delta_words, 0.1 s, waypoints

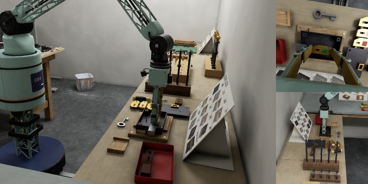R 110 534 1112, 0 100 0, 23 0 97, 90. Base. Camera 1362, 1 35 93, 100 -4 0

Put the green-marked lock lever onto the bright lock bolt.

R down 6 tipaway 0 close 13 B500500500
